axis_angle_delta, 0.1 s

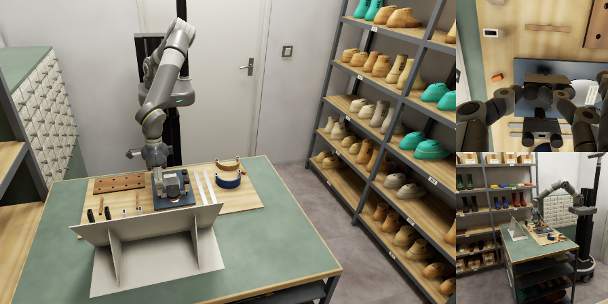R 664 -64 129, 0 0 -100, -100 1 0, 19, tips 0 -24 176, 30 99 175, 0 18 178, -30 99 175. Base. Camera 1594 -71 858, -80 25 -55, 27 96 4

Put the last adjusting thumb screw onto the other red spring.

position: 0.0 0.0 -0.1; rotation: 0.00 0.00 -1.00 18.0; gripper: 0.4; thumb: 0.0 0.9 -0.3; index: 0.0 0.1 -0.1; middle: 0.0 -1.0 -0.3; ring: 0.0 0.0 -0.1
base: 0.0 0.0 0.0
